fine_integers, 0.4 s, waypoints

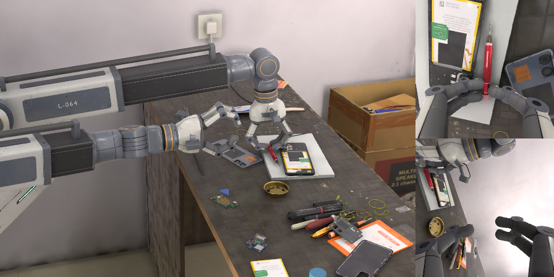R 595 323 172, 84 54 0, 10 -15 98, 32, tips 0 -25 129, 12 24 130, -12 24 131. L 626 543 14, 10 5 -99, -87 -48 -11, 6, tips 0 14 129, 12 -9 131, -12 -10 131. Camera 944 -1046 875, -26 85 -46, 95 30 1
59531,32278,17178,10562,15734,17414,3220,0,-2532,12924,1152,2400,13032,-1152,2395,13073,62556,54308,1385,-26187,15503,-902,642,0,1376,12936,1151,-918,13055,-1151,-1034,13065

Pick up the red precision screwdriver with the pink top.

59531,32283,17175,10562,15735,17414,3195,0,-2537,12920,1151,2402,12966,-1152,2405,13083,62460,54325,1622,-26190,15503,-905,0,0,876,12629,1152,-525,12837,-1151,-537,12756
